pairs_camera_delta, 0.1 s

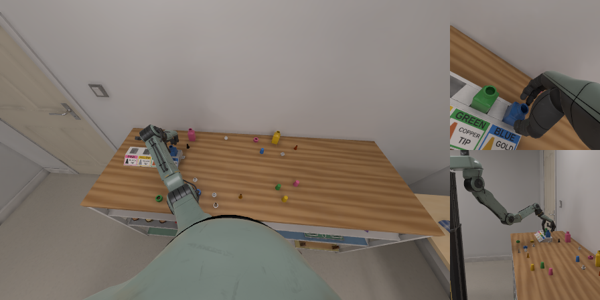R -337 -22 942, 0 63 77, 19 -76 62, 51, tips 18 19 148, 31 89 150, 9 90 149, -13 51 70. Base. Head 5 50. Camera 818, 0 -64 -77

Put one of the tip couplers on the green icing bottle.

position x=+0 y=-14 z=-17 rotation rx=-0.2 ry=+0.1 rz=+0.0 grip=+7 thumb thumb_x=+1 thumb_y=-2 thumb_z=+1 index index_x=-1 index_y=+5 index_z=+0 middle middle_x=-1 middle_y=+4 middle_z=+0 ring ring_x=+0 ring_y=-1 ring_z=+7 | head pan=+0.1 tilt=+0.0
